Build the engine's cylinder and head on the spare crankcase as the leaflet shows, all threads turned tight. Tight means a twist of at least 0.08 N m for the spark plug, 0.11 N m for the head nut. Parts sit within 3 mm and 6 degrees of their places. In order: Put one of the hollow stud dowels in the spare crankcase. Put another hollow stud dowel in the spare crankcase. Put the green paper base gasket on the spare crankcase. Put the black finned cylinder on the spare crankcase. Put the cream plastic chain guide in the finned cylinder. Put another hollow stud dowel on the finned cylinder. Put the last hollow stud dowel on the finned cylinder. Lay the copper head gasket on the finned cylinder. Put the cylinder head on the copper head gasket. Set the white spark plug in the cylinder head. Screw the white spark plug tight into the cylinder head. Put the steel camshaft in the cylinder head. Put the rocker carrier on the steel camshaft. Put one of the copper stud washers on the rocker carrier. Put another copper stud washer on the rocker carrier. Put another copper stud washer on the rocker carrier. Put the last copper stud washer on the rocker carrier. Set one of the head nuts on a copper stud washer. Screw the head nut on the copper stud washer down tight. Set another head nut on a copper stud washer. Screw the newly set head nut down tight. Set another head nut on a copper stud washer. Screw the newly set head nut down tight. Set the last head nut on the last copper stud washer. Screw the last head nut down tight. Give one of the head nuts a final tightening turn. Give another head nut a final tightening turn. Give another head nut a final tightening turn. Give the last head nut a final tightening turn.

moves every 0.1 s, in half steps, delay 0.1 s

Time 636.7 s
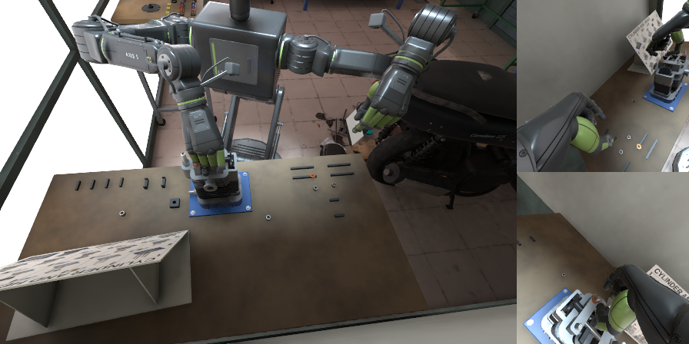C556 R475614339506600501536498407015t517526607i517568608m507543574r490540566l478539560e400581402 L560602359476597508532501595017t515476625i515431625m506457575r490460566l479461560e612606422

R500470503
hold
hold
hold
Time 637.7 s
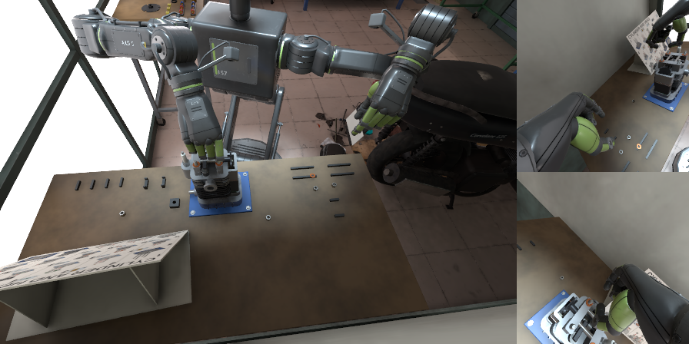C556 R475608339506600501536499407015t517526607i517568608m507543574r490540566l479539559e401579403 L560602359476597507532501595033t515485626i515419627m506457575r490460566l479461560e612606422

Lt501519498i501481497
Lt500513497
hold
hold
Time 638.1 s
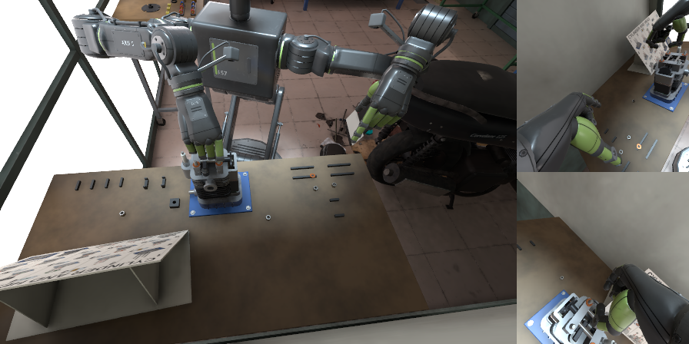C556 R475608339506600501536499407015t517526607i517568608m507543574r490540566l479539559e401579403 L560602359476597507532501595069t515509624i516396624m506457575r490460566l479461560e612606422

hold
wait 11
R481494512500502500500 L494516505499504498500t500493501i499514502
R460492523500504497500 L490538507498506497500t500489501i499518497
R438490534501504494500e440498530 L487560510496510495500t500486500i500516495
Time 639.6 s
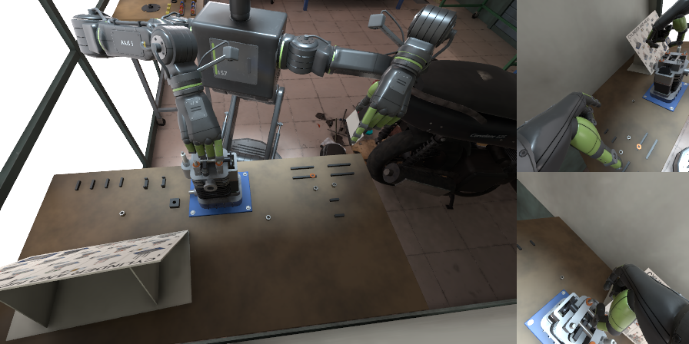C556 R474608340506600501535499407015t517526607i517568608m507543574r490540566l479539559e400579403 L560603359476597508533501594068t515510624i515398624m506457575r490460566l479461560e613606424

R421490544501506494500e427500542 L484576512495512494500t500489496i501513484
R410488550501508494500e420506550 L482588513494514492500t500489491i501511486
R408488551502508493500e421512554 L482594513494516492500t501487484i501510490
R407488549502508493500e424516559 L481596512496516491500t501489486i501510497
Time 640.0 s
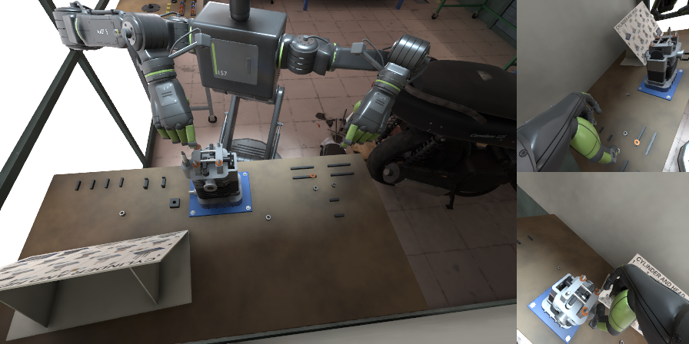C556 R459606349510600500531497405015t517526607i517568608m507543574r490540566l479539559e384579413 L557620361482598506541502591040t515494621i516421611m506457575r490460566l479461560e615607435

R407490549504508495500e431516564 L481596512496516491500t501489491i501506499
R406488551504508495500e434518569 L481596512494516492500t501490497i501505500
R407486549502508493500e439520573 L481594512494516492500t500498499i501503499
R406488551502508493500 L483592510494516492500t499500499i500505498m500500498r500500498l500500498
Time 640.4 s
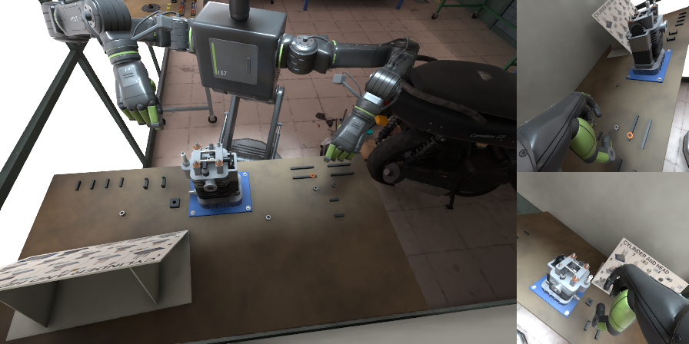C556 R439604360515599501525497403015t517526607i517568608m507543574r490540566l479539559e369583427 L553641363488599505552502585021t517479607i517430608m506457575r490460566l479461560e616606442

R406490551502508493500 L486586511494514492500t500499500i500501500m500500499r500501500l501500500
R407490549504508495500 L489570508495510494500r500500501l500500501
R408490551505508494500 L494556505496508495500t501496500m500500501r500500501l500500501
R413490547504506495500 L497538502t500498499i500502499m500499500
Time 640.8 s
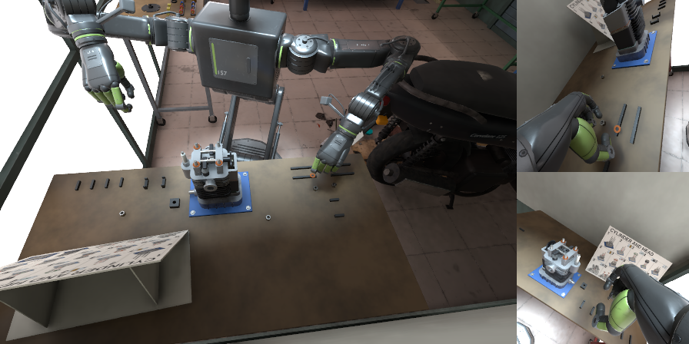C556 R419601371520598501519497402015t517526607i517568608m507543574r490540566l479539559e358589444 L551660365494600502561502579018t517477607i517433607m506457573r490460566l479461559e615605442

R418490544501506494500 L498526501t500498500i500499500m500500501
R430490537502506496500e485514556 L500512500t500499500i500499500
R444492529502504496500
R462494519502504496500
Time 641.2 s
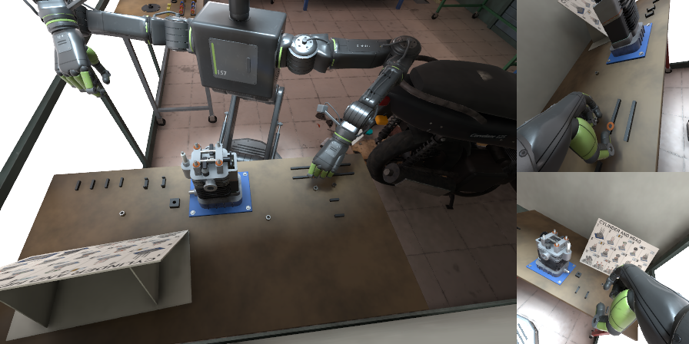C556 R402600381525597501514498401015t517526607i517568608m507543574r490540566l479539559e353595458 L550666366495600501563502578016t517475607i517432607m506457574r490460566l478461560e615605440

R476498511
R489498506
hold
hold
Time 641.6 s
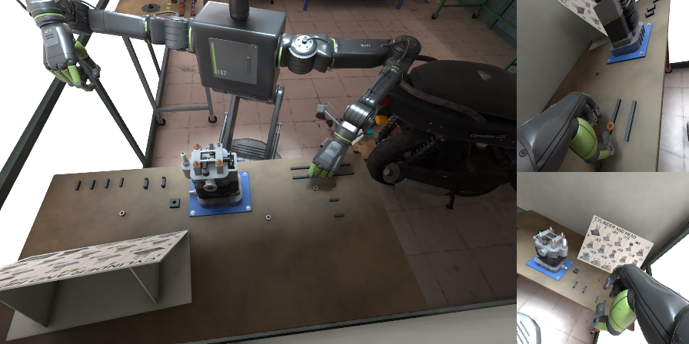C556 R396599384526596501512498401015t517526607i517568608m507543574r490540566l479539559e352596463 L550666366495600501563502578015t517474606i517432607m506457574r490460566l478461560e615604440

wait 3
R499500498 L499500498
R500500497 L500500497
R500500497 L502500496
hold
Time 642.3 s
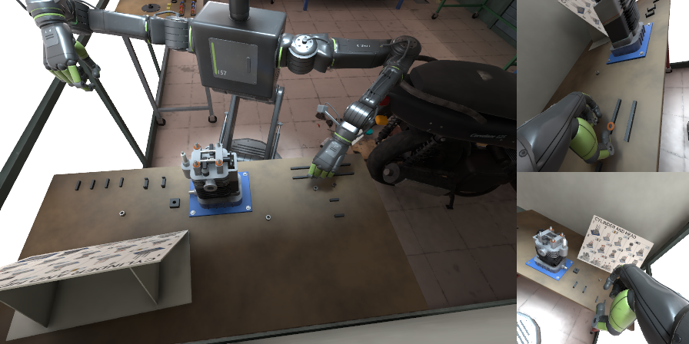C556 R396599384526596501512498401015t517526607i517568608m507543574r490540566l479539559e352596463 L550666365495600501563502578015t517474606i517432607m506457574r490460566l478461560e615605440

hold
hold
L498502501
L497504500
L497508500502500499500
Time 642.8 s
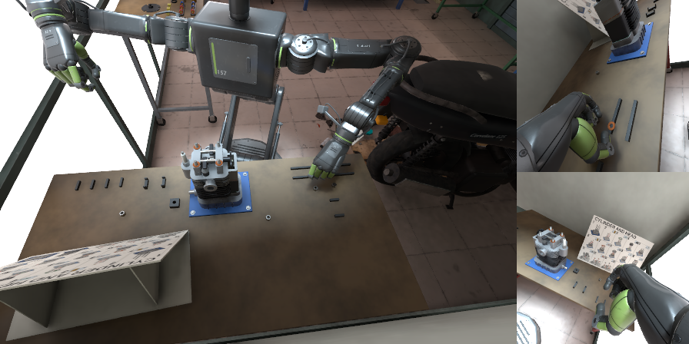C556 R396599384526596502512498401015t517526607i517568608m507543574r490540566l479539559e352596463 L551667365495600501563502578015t517474606i517432607m506457574r490460566l478461560e615605440

L497508500
L497508500
L497508500
L499508498
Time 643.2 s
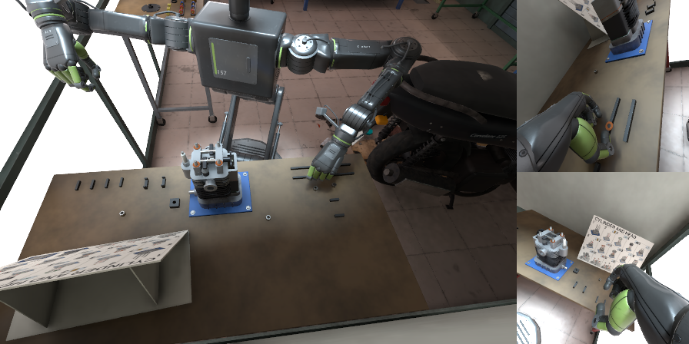C556 R396599384526596502512498401015t517526607i517568608m507543574r490540566l479539559e352596463 L550668365495600502563501578015t517474606i517432607m506457574r490460566l478461560e615605439

L499508498
L499508498
L498508501
L498510501
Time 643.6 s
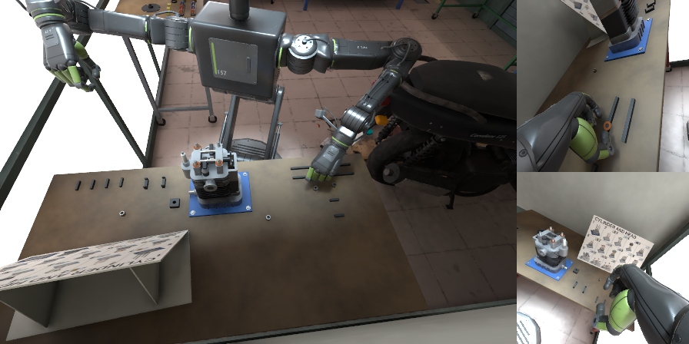C556 R396599384526596502512498401015t517526607i517568608m507543574r490540566l479539559e352596463 L550670365495600502563502578015t517474606i517432607m506457574r490460566l478461560e615605438

L500510500
L500508500
L500506500
L500506500
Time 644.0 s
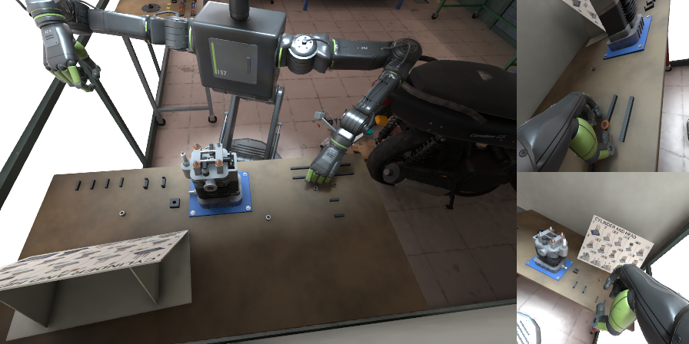C556 R396599384526596502512498401015t517526607i517568608m507543574r490540566l479539559e352596463 L550673365495600502563501578015t517474606i517432607m506457574r490460566l478461560e615605437

L500508500
hold
hold
hold
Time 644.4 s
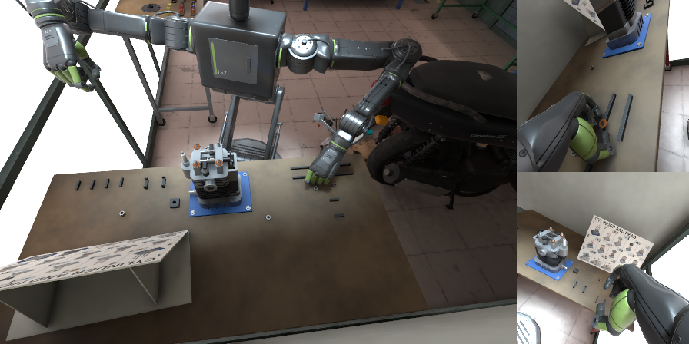C556 R396599384526596502512498401015t517526607i517568608m507543574r490540566l479539559e352596463 L550674365495600502563501578015t517474606i517432607m506457575r490460566l478461560e615605437

hold
Lt500495500i500505500
L497498500
hold
Li501505500
L500498500i501505500
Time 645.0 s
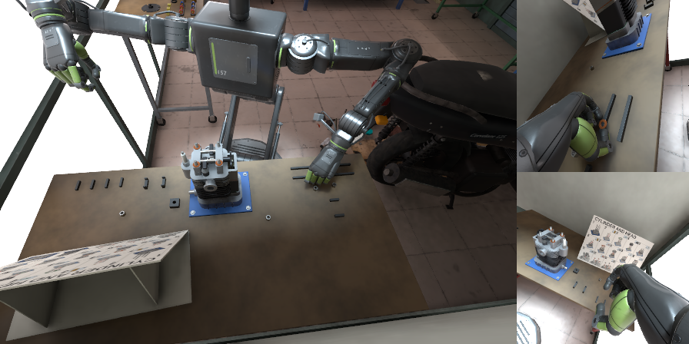C556 R396599384526596502512498401015t517526607i517568608m507543574r490540566l479539559e352596463 L549674365495600502563501578009t517470606i518436608m506457574r490460566l478461560e615605437

Lt501499500i501505500
Lt501501500i500500499
Lt500498498i500502498m500500498r500500498l500500499
Li500503498m500500497r500500497l501500497
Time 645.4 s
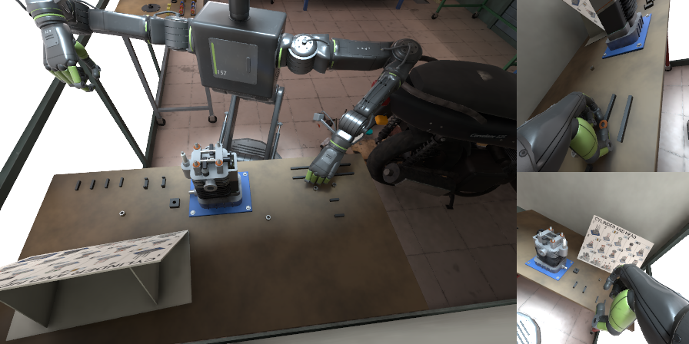C556 R396599384526596502512498401015t517526607i517568608m507543574r490540566l479539559e352596463 L549674365495600502563502578007t517470607i518439608m506457574r490460566l478461560e615605437

Lt500497498m500500497r500500497
Lt500498500m500500497r500500497l501499497
Lt500499500m500500497r500500497l500500498
Lm500500497l500499498
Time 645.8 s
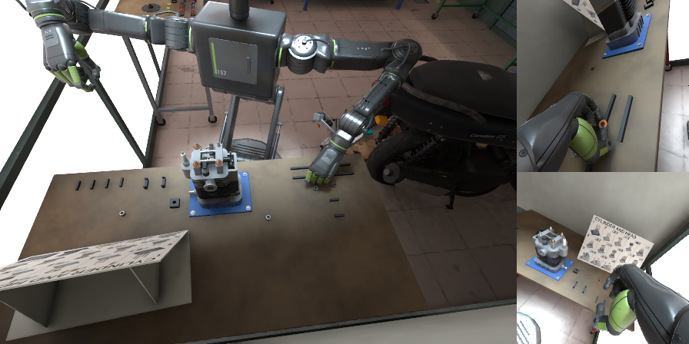C556 R396599384526596502512498401015t517526607i517568608m507543574r490540566l479539559e352596463 L549674365495600502563501578005t518468605i518439607m506457571r490460563l479461556e615605437

Lr500499498
hold
hold
L500496500
L500492500
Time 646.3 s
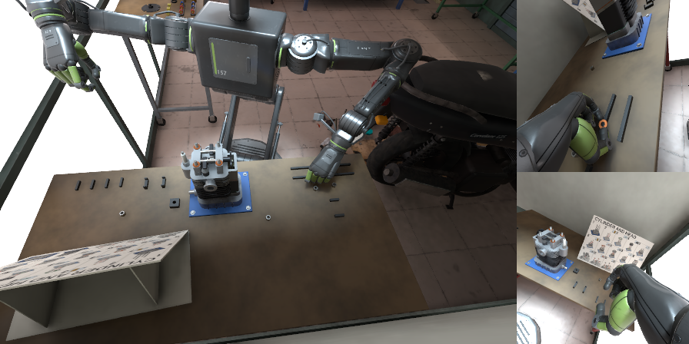C556 R396599384526596502512498401015t517526607i517568608m507543574r490540566l479539559e352596463 L549674365495600502563501578005t518468606i518439607m506457568r490459560l479460554e615605437

L500488500
L498486501
L500488500
L500492500
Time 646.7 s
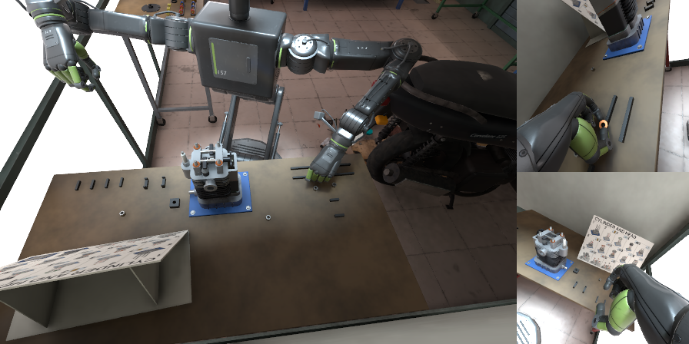C556 R396599384526596502512498401015t517526607i517568608m507543574r490540566l479539559e352596463 L549672365495600502563501578005t518468606i518440607m506457568r490459560l479460554e615605437

hold
hold
hold
L500498500
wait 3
L500478500
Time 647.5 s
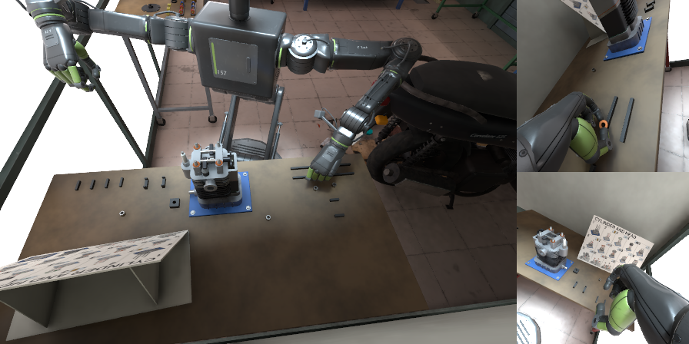C556 R396599384526596502512498401015t517526607i517568608m507543574r490540566l479539559e352596463 L549671365495600502563501578005t518468606i518440607m506457568r490459560l479460554e615605438

L497456500501500502500e499508506
L485434496506496501500
L468422494508494501500
L446420491510492500500
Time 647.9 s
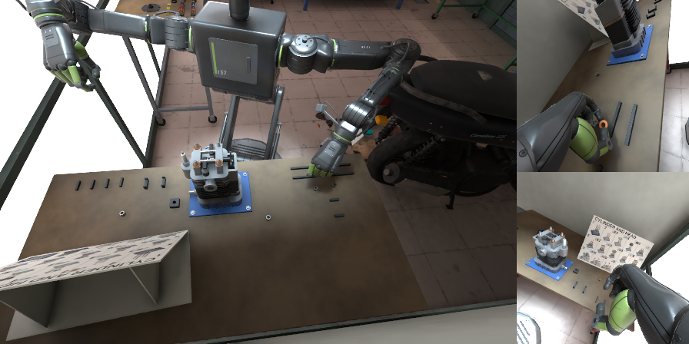C556 R396599384526596501512498401015t517526607i517568608m507543574r490540566l479539559e352596463 L548663365495600503562501579005t518468606i518440607m506457568r490459560l479460554e615606438

L429426488512492499500
L419434485513492500500
L414438485511492502500
L410442487511492502500t499498499i500503500
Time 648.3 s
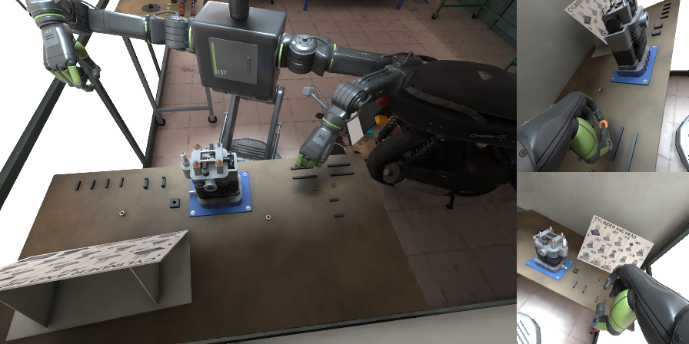C556 R396599384526596502512498401015t517526607i517568608m507543574r490540566l479539559e352596463 L534647363495599511557494582005t518468606i518440607m506457568r490459560l479460554e612609421

L410444487511492502500t499499499i500502500
L410442487510492500500
L412442486510492500500t500499499
L413442487511492502500e420468413
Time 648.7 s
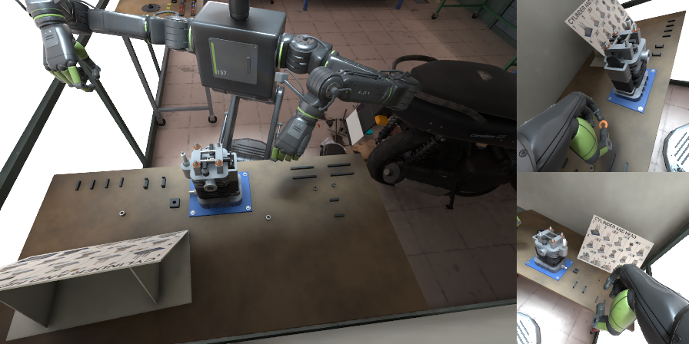C556 R396599384526596502512498401015t517526607i517568608m507543574r490540566l479539559e352596463 L515635361493598519552487585005t517468606i518440608m506457568r490459560l479460554e599608396

L412442489511492502500
L412444489510492500500
L414446489510492500500
L417448489510492500500
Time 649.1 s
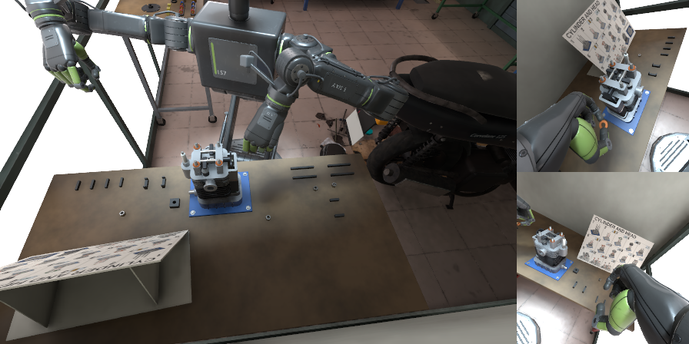C556 R396599384526596502512498401015t517526607i517568608m507543574r490540566l479539559e352596463 L496623358492596527547480586005t517468606i518440608m506457568r490459560l479460554e581601379

L422456489508492501500
L436476491507494502500
L454494495504496502500
L476508498
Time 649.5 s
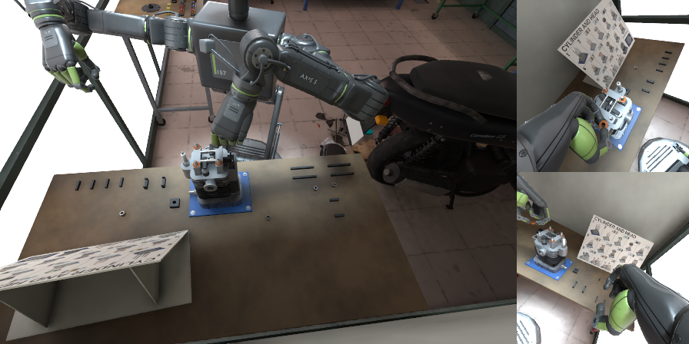C556 R396599384526596502512498401015t517526607i517568608m507543574r490540566l479539559e352596463 L478614356490594533542474587005t517468606i518440608m506457568r490459560l479460554e563594371

L494516499
L503512500
L504504502
Le501496502
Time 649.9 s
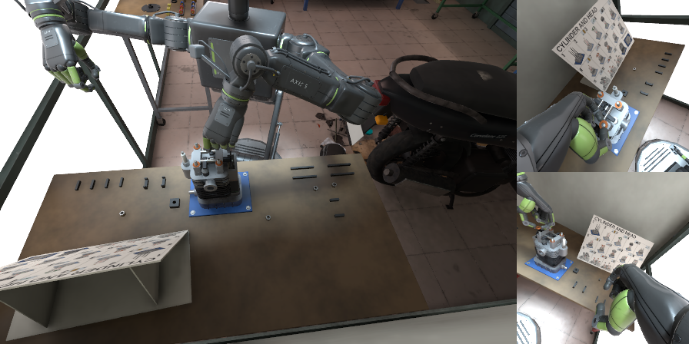C556 R396599384526596502512498401015t517526607i517568608m507543574r490540566l479539559e352596463 L475617355490594534541473587005t517468606i518440608m506457568r490459560l479460554e560595370

hold
hold
hold
hold
hold
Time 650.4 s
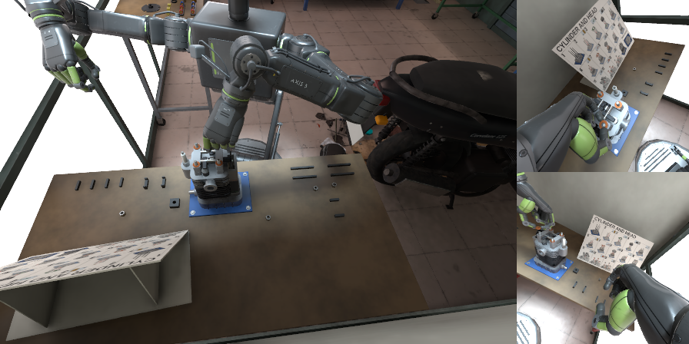C556 R396599384526596502512498401015t517526607i517568608m507543574r490540566l479539559e352596463 L475617355489594533541474587005t517468606i518440608m506457568r490459560l479460554e560595370

L505498504
hold
hold
L503498500
hold
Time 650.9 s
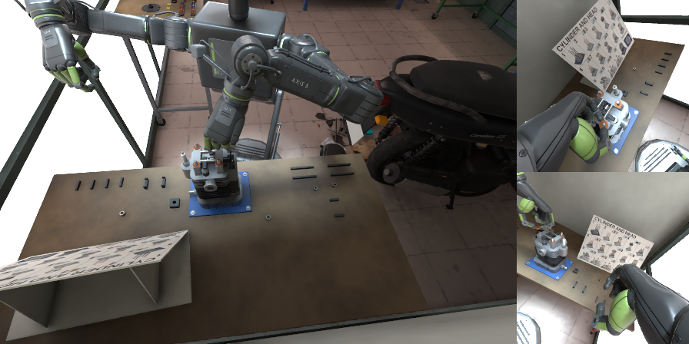C556 R396599384526596502512498401015t517526607i517568608m507543574r490540566l479539559e352596463 L475617356489594533541474587005t517468606i518440608m506457568r490459560l479460554e561595370

hold
L503502500
L502506499
L502508496
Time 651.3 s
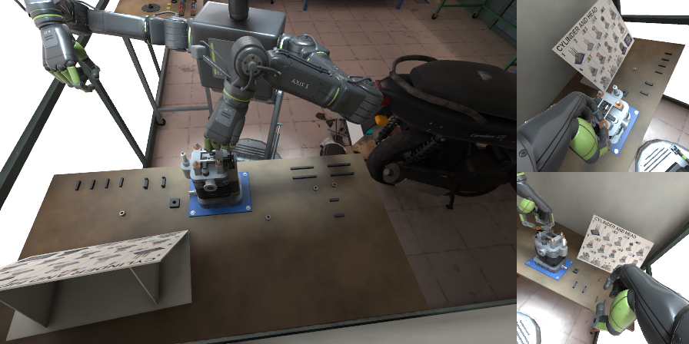C556 R396599384526596502512498401015t517526607i517568608m507543574r490540566l479539559e352596463 L475617355489594533541474587005t517468606i518440608m506457568r490459560l479460554e561595370

L502510496
L502508499
L501506502
hold
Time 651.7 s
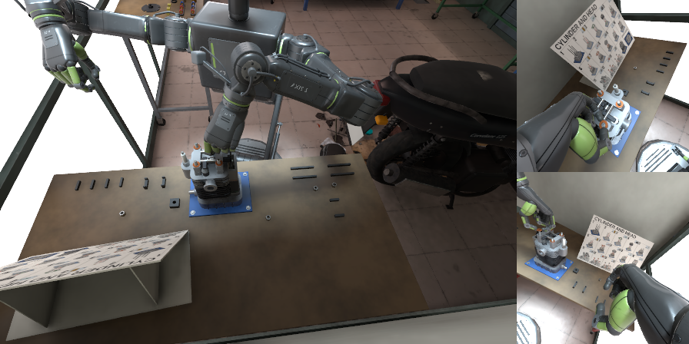C556 R396599384526596502512498401015t517526607i517568608m507543574r490540566l479539559e352596463 L475619354490594533541474587005t517468606i518440608m506457568r490459560l479460554e561597370

L504500502
hold
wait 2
L501500502
L501504502
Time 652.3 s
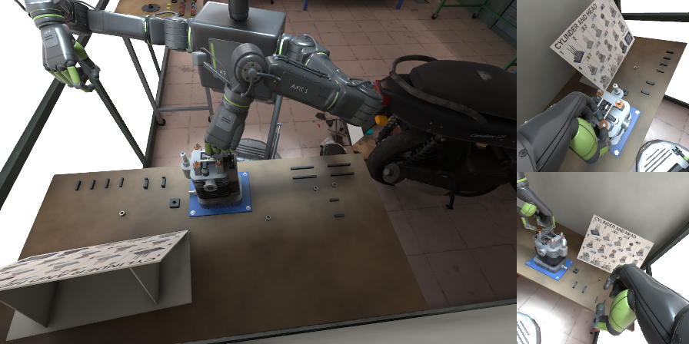C556 R396599384526596502512498401015t517526607i517568608m507543574r490540566l479539559e352596463 L475620355489594533541474587005t517468606i518440608m506457568r490459560l479460554e561597370

L502508503
L504510502
L504510502
L503508500
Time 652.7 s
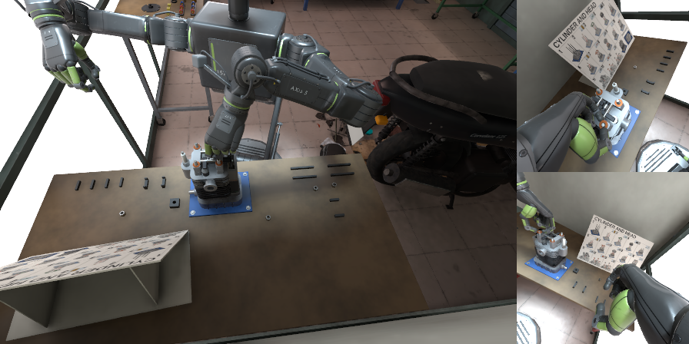C556 R396599384526596502512498401015t517526607i517568608m507543574r490540566l479539559e352596463 L475622355489594533541474587005t517468606i518440608m506457568r490459560l479460554e561598370

L503508500
L503508500
L501498502
hold
